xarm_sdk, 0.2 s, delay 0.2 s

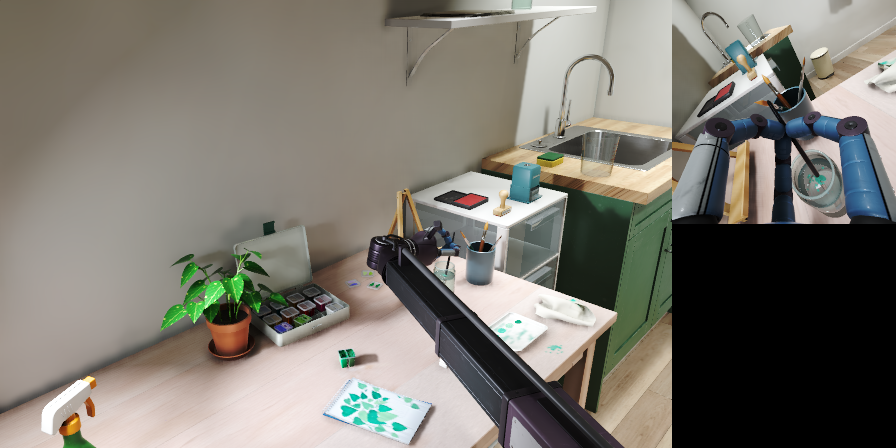R 817 -647 148, -15 -97 -18, -48 23 -85, 2, tips 0 -8 132, 11 5 132, -7 3 132. Camera -3 564 803, 67 -64 -38, -70 -72 -2
arm.set_servo_cartesian([817.2, -647.0, 148.1, -101.8, -29.9, 177.0])
arm.set_gripper_position(14)
arm.move_thumb(0.0, -8.3, 132.1)
arm.move_index(10.5, 4.9, 131.7)
arm.move_middle(-7.2, 2.9, 131.9)

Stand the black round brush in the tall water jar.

arm.set_servo_cartesian([817.4, -646.8, 147.4, -101.9, -29.9, 177.1])
arm.set_gripper_position(253)
arm.move_thumb(0.0, -32.0, 134.0)
arm.move_index(27.5, 15.9, 133.5)
arm.move_middle(-27.5, 15.9, 133.7)
